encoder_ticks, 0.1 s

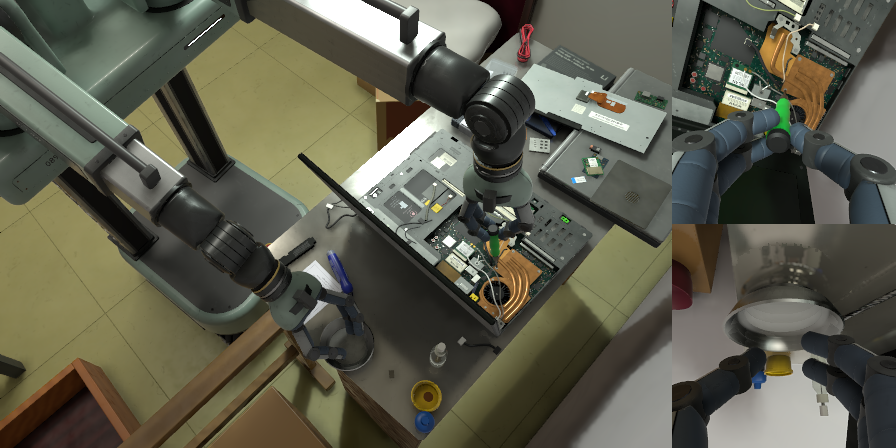R joints -3 70 70 9 -25 -102, 681 -124 45, 70 10 -71, -15 99 -1, 26, tips 0 -22 146, 12 21 146, -12 21 147. L joints -3 89 269 0 -78 -164, 785 130 139, 19 -1 -98, 96 23 19, 6, tips 0 11 145, 12 -11 146, -12 -13 146. Torso joints 636. Camera 864 -259 828, -36 32 -87, 78 62 -10
2017,2844,70,2148,1762,884,26,0,-22,146,12,21,146,-12,21,147,2012,3066,269,2046,1156,187,6,0,11,145,12,-11,146,-12,-13,146,636

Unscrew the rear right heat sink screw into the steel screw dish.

2017,2844,70,2148,1761,884,26,0,-22,146,12,21,146,-12,21,147,2012,3063,271,2044,1160,408,0,0,-3,138,12,-1,142,-12,1,141,636
